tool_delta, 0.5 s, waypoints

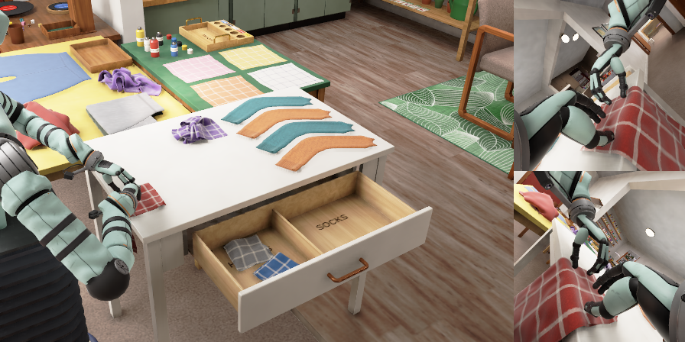R -341 981 1311, 5 88 47, 8 -48 88, 24, tips 13 21 105, 18 58 106, 4 58 105. L -379 982 1369, 45 88 -16, -83 48 29, 24, tips 13 -21 104, 18 -57 105, 3 -58 105. Base. Camera 1853, 1 55 84, 100 -2 0

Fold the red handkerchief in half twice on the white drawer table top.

R480514510500500500504t501496500i500500500m500499500 L480488509500500500507t502507501i500500500m500500500 B500500500
